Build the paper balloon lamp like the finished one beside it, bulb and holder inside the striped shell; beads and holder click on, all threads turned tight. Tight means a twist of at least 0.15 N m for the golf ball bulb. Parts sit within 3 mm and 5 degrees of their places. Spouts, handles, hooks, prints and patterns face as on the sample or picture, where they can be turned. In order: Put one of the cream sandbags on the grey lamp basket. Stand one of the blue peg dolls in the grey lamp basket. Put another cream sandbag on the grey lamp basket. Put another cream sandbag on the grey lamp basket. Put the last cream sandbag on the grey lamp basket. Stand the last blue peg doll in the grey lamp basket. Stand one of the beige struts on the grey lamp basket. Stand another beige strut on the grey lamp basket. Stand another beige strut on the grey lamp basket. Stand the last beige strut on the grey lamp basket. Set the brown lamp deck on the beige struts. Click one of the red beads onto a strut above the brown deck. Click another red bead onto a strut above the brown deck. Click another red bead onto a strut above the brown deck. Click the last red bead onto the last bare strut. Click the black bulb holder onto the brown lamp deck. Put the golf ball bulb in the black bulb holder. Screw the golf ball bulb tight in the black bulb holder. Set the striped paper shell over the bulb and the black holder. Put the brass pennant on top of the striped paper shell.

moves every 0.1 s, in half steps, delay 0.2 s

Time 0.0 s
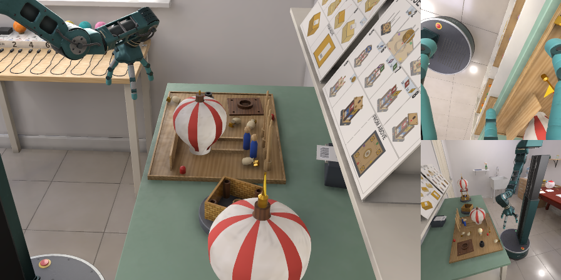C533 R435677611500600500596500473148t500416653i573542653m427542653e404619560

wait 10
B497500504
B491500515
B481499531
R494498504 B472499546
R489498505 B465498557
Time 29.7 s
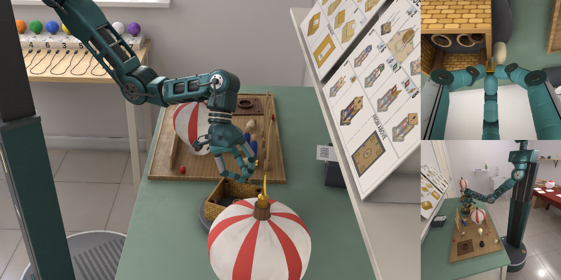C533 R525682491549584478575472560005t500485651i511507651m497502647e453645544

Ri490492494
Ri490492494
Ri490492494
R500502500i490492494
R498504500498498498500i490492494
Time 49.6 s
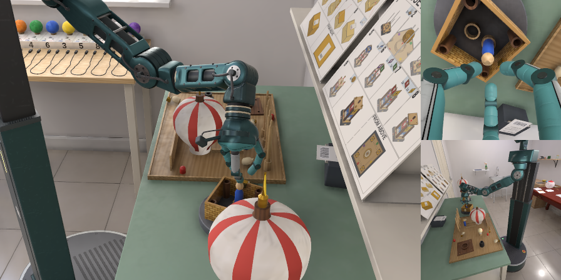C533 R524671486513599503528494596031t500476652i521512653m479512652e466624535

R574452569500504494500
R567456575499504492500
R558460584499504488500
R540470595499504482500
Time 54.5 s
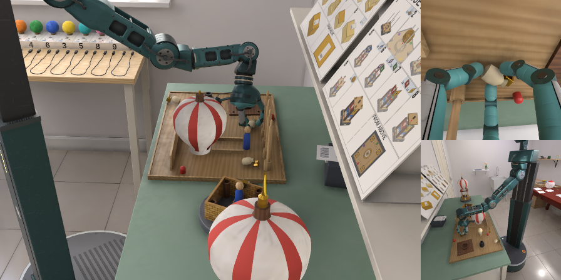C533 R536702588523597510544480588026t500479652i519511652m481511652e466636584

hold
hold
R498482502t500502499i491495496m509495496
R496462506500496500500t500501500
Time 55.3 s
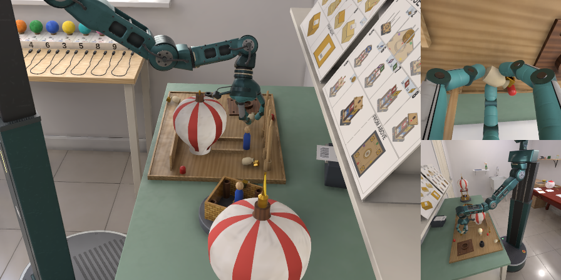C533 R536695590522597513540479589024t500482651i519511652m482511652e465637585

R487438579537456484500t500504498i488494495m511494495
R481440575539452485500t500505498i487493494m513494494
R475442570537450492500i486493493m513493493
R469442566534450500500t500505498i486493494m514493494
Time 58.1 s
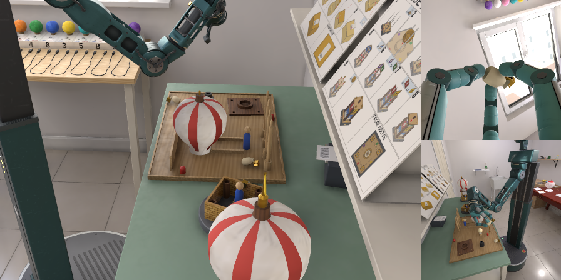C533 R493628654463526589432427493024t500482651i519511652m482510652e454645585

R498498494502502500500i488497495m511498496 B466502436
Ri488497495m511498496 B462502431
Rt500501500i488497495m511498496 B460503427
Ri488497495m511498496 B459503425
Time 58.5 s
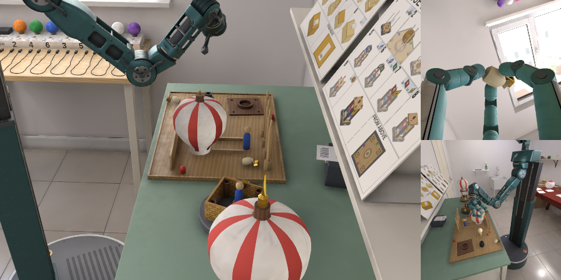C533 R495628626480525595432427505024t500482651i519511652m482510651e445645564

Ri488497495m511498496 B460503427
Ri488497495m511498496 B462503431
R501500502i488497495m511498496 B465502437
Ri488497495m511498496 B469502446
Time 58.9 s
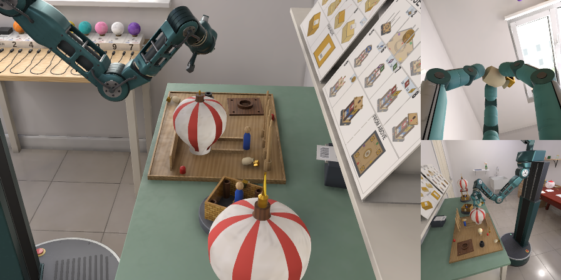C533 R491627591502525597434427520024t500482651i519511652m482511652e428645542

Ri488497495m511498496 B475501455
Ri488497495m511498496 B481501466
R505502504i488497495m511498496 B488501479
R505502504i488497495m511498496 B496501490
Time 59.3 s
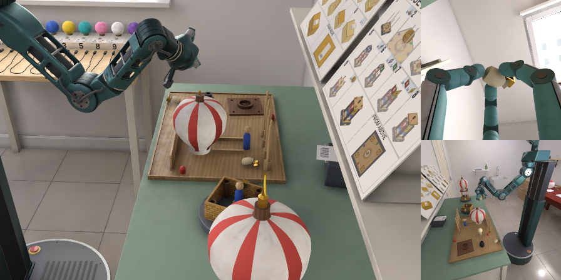C533 R483627568517525595438427530024t500482651i519511652m482511652e415645530

R503502505498498501500i488497495m511498496 B504500492
Ri488497495m511498496 B511500481
R506502499i488497495m512498496 B517500467
Ri488497495m512498496 B524499454
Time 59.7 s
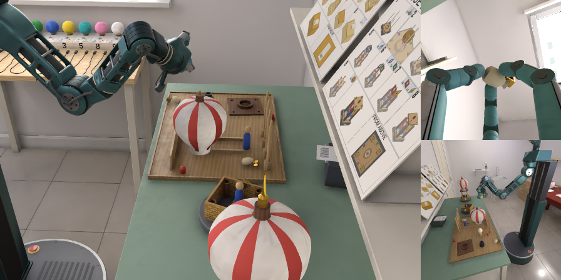C533 R483627563520525595439427532024t500482651i519511652m482511652e416645528

R503500493i487497495m512498496 B529499442
R502502493i487497495m512498495 B534498434
Ri487497495m512498495 B537498428
R501500499500502500500i487497495m512498495 B540497424
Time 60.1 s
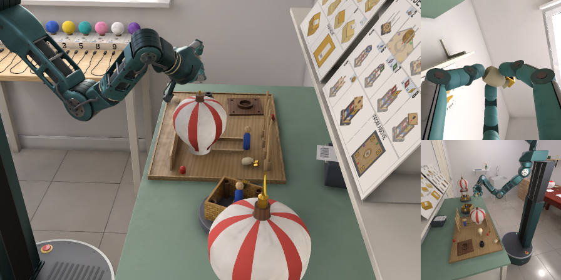C533 R495627541533526591445427540024t500482651i518511652m482511652e424645514

Ri487497495m512498496 B541497422
Ri487497495m512498496 B540497424
Ri487497495m512498496 B538497428
Ri487497495m512498495 B535498434
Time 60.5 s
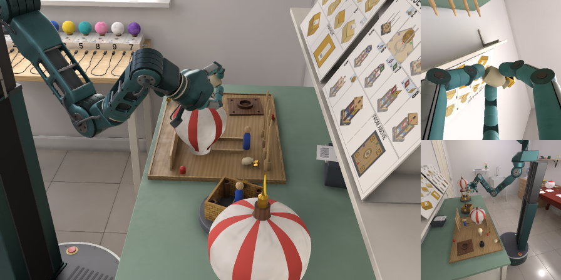C533 R507627503553526581456427552024t500482651i518511652m482510652e431645493

Ri487497495m512498495 B531498442
Ri487497495m512498495 B525498452
Ri487497495m512498495 B519499464
R498498505i487497495m512498495 B513499478
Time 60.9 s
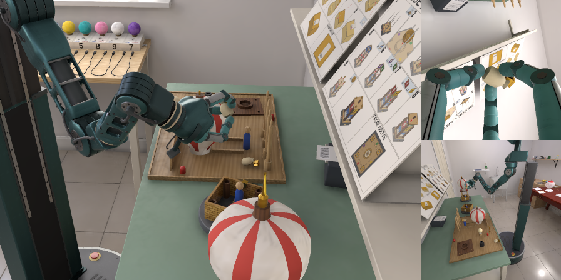C533 R510628469568526569467427560024t500482651i518511652m482510652e433645475

Ri487497495m512498495
R500498506i487497495m512498496
Ri487497495m512498496
Ri487497495m512498496
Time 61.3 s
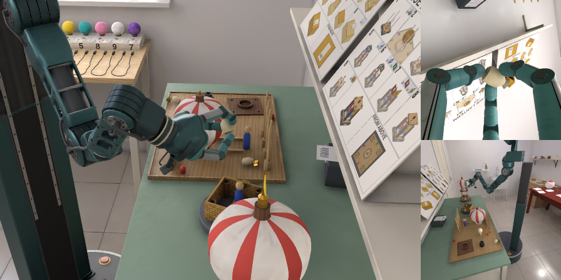C533 R509628459571526565470427561024t500482651i518511652m482510652e434645471

Ri487497495m512498495
R502502496i487497495m512498495
Ri487497495m512498495
Ri487497495m512498495
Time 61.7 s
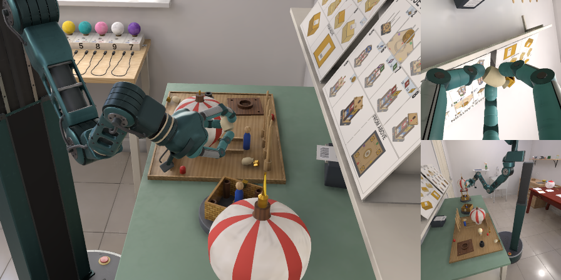C533 R509627460571526565470427562024t500482651i518511652m482511652e434645472

R499500502500498500500i487497495m512498495
Ri487497495m512498495
R500500500500500500500i487497495m512498495 E501500
Ri487497495m512498495 E513500
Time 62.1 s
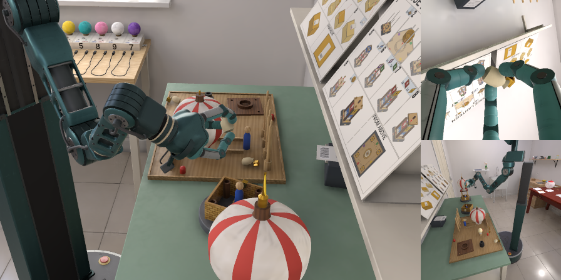C533 R509628460571526566469427561024t500482651i518511652m482510652e434645471

Ri487497494m512498495 E535500
Ri487497495m512498496 E565500
Rt500501500i487497495m512498496 E596500
Ri487497495m512498495 E623500
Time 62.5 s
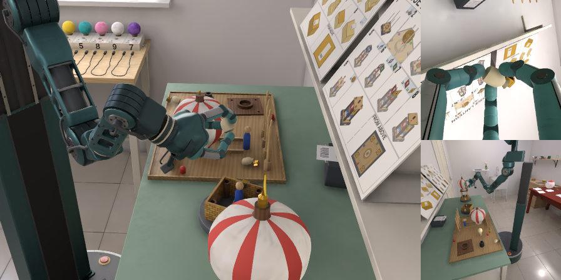C533 R509628460571526566469427561024t500482651i518511652m482510652e434645472

Ri487497495m512498495 E644500
Ri487497495m512498495 E656500
Ri487497495m512498496 E659500
Ri487497495m512498496 E654500
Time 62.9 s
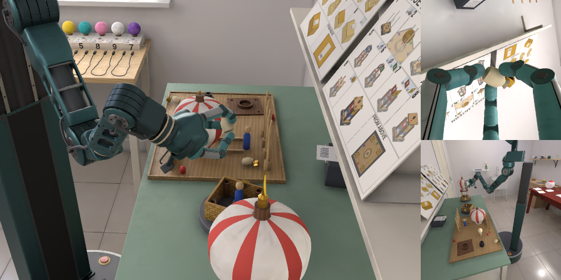C533 R509628460571526566469427561024t500482651i518511652m482510652e434645472

Ri487497495m512498496 E639500
Ri487497495m512498495 E617500
Ri487497495m512498495 E588500
Ri487497495m512498495 E554500
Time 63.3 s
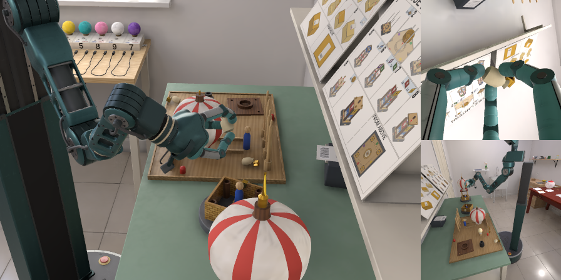C533 R509628460571526566469427561024t500482651i518511652m482511652e434645472

Ri487497495m512498495
Ri487497495m512498495
Ri487497495m512498496
Ri487497495m512498496
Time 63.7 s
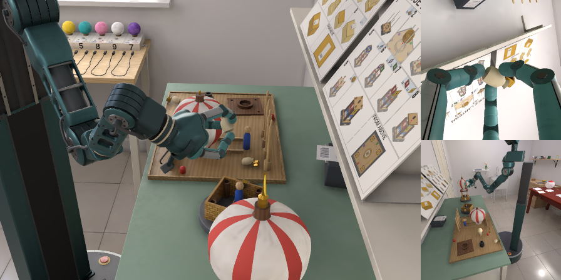C533 R509628460571526566469427561024t500482651i518511652m482510652e434645472

Ri487497495m512498496
Ri487497495m512498495
Ri487497495m512498495
R500514500501500503500i487497495m512498495
R499534497503500503500i487497495m512498495
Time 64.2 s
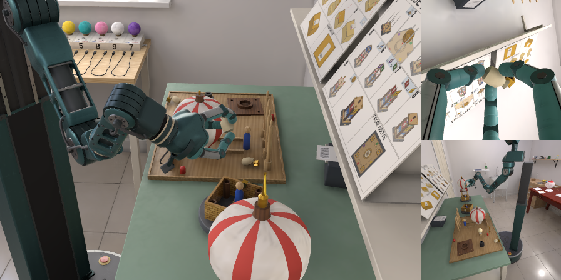C533 R509628460571526566469427561024t500482651i518511652m482511652e434645472

R499562497507500511500i487497495m512498495
R499584496512500521500i487497495m512498496
R499598496515500529500i487497495m512498496
R498604495520500534500i486497494m512497495
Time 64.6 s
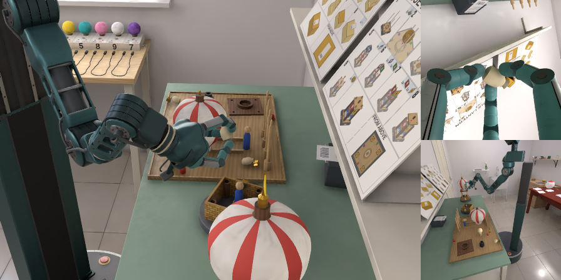C533 R509637459569527567474423558024t500482651i518511652m482510652e432647474

R498606495520500539500t500502499i485496494m514497494
R499606496520500541500t500504498i484496493m516496493
R499606496517500538500i483496493m516496493
R499604496513502530500i484496493m516496493
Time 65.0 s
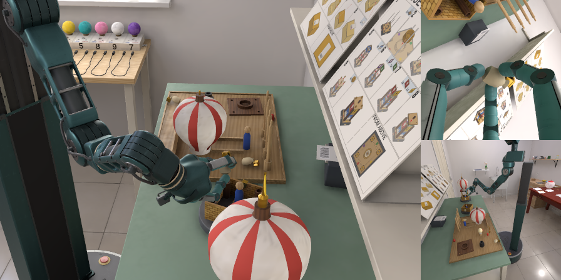C533 R509660458561534572496411546023t500482651i518511652m482510652e434646474

R501594498508502520500i484496493m516496493
R501580503502500511500i484497493m515496493
R501560504501500504500i484497493m515496493
R502542505i484497493m515497493
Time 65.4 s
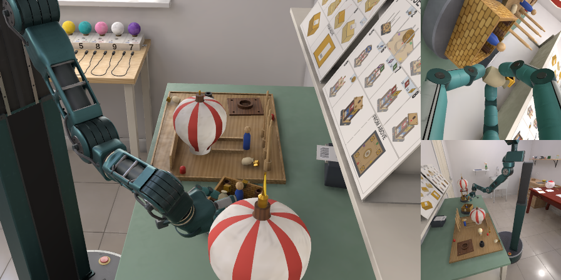C533 R508680458555538575512408537023t500483651i518511652m482510652e437643472

R503522503t500501500i486498495m513498495
Rt500499500i489499496m510499496
Ri488498495m511498496
Ri487497495m512498496
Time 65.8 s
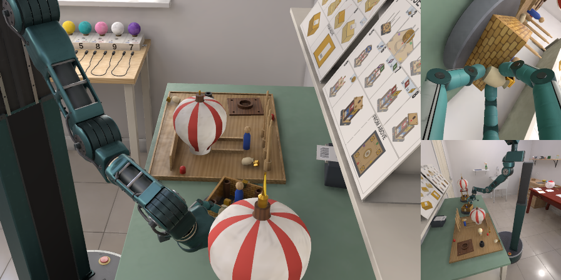C533 R509690459554538575514408537023t500482651i518511652m482510651e438643472

Rt500501500i487497495m512498496
R501502503501502504500t500504498i491495496m508495496
R502504507502502507500
R502506507502502507500
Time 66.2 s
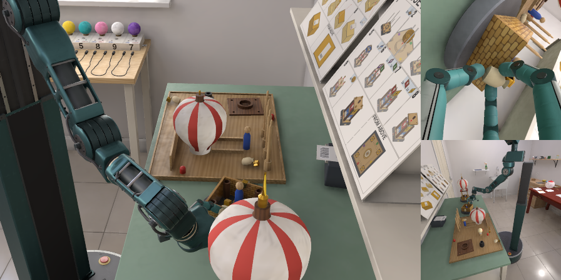C533 R509690459554539575514408537024t500481651i518511652m482511652e438643472

R502506505502502507500t500502499m509495496
R501508503502500505500
R502510501t500503499m510495496
R500510500t500502499m509495496
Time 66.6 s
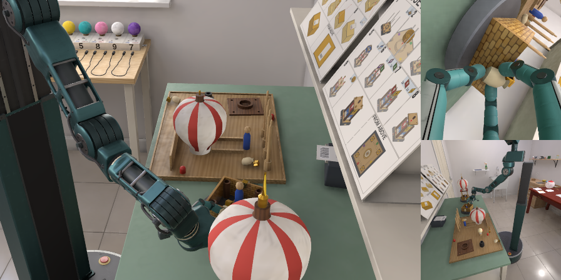C533 R509691460553540575520409535023t500483650i518511652m481511652e439642472

R500510500
R500508500
Rt500503499i490495496m510495496
Rt500504499i489494495m512494495
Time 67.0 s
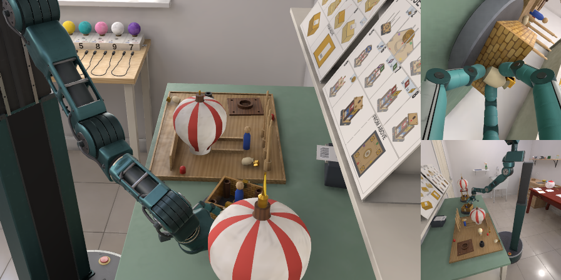C533 R509693460552540575520408535023t500483650i518511652m481511652e440641471

Rt500505498i487494494m513493494
Ri486493493m514493493
R500494500i486493493
R498486499i486493493m514493493
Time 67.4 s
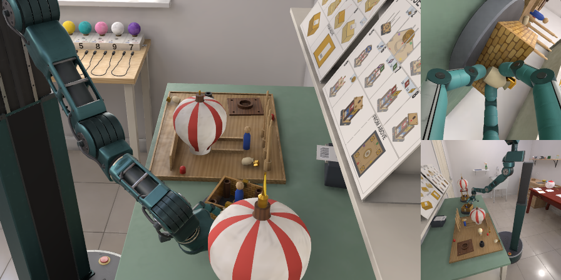C533 R509693460552540575520408535022t500484650i518510652m482511652e440641471

R500488500t500501500i490496496m510495496
Ri490496496m510496496
Ri490496496m510496496
Ri490496496m510496496
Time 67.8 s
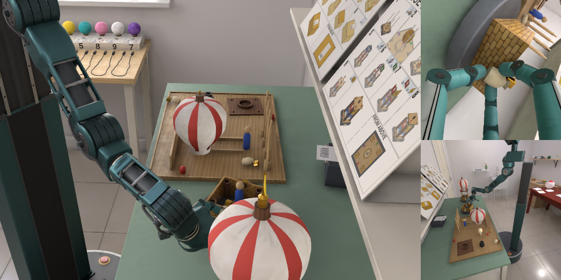C533 R509691460552540575520409535023t500483651i518511652m481511652e439641472

Ri490496496m510496496
R502500501497496501500i490496496m510496496
R505502504494492504500i490496496m510496496
R504504501495494502500i490496496m510496496
R502508501497498501500i489496496m511496496
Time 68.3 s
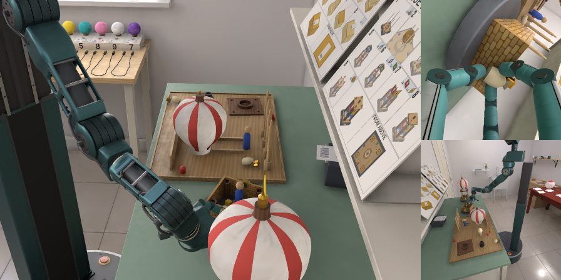C533 R509691460551542576520409537023t500483651i518511652m481511652e441640472

R500510500t500503499i488496495m512496495
R501510498i488496495m512496495
Rt500501500i490497496m511496496
Ri489497496m511497496
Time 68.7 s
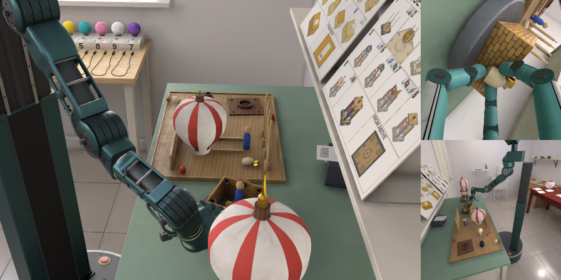C533 R510693460549544576520410539023t500483651i518510652m481511652e441639471

R500500500i489497496m511497496
Rt500501499i489497495m511497495
Ri489497495m511497495
R500492500i489497495m511497495
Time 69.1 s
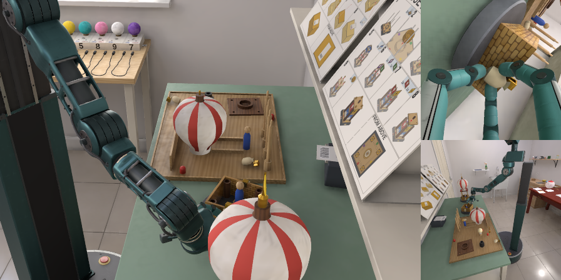C533 R510694460549544576520410539023t500483651i518511652m481511652e441639471

R500484500i489497496m511497496
R500486500i489497496m511497496
Ri489497496m511497496
R499498502i489497495m512497495
